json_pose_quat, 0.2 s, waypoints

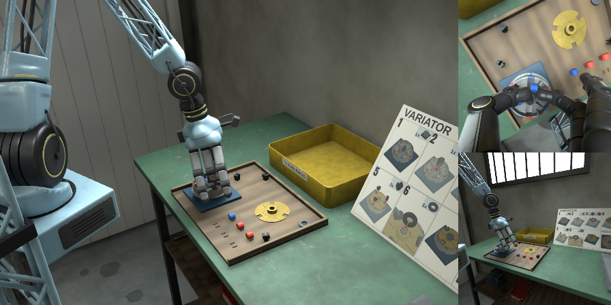R 482 -144 79, 7 -19 -98, -80 -60 6, 6, tips 0 -17 158, 30 95 176, 0 13 160, -30 95 176. Camera -338 -911 759, 66 58 -48, 62 -78 -9
{"arm": {"position": [0.482, -0.144, 0.079], "rotation": [0.071, 0.891, -0.441, 0.077], "gripper": 0.006, "thumb": [0.000, -0.017, 0.158], "index": [0.030, 0.095, 0.176], "middle": [0.000, 0.013, 0.160], "ring": [-0.030, 0.095, 0.176]}}

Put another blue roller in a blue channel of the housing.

{"arm": {"position": [0.483, -0.142, 0.076], "rotation": [0.069, 0.892, -0.440, 0.078], "gripper": 0.000, "thumb": [0.000, -0.012, 0.156], "index": [0.030, 0.097, 0.175], "middle": [0.000, 0.007, 0.157]}}
